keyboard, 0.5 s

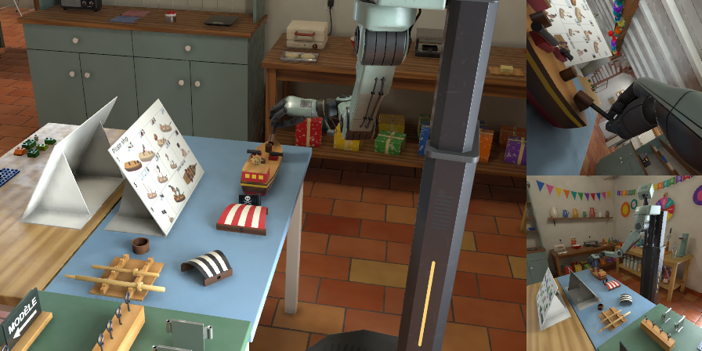R 61 848 2096, -64 66 40, -77 -60 -23, 4, tips 20 45 149, 27 69 150, 5 67 149, -13 49 79. Base. Camera 963, 1 45 89, 100 -1 0

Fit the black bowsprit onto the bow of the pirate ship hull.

> a2 f5 s10 x4
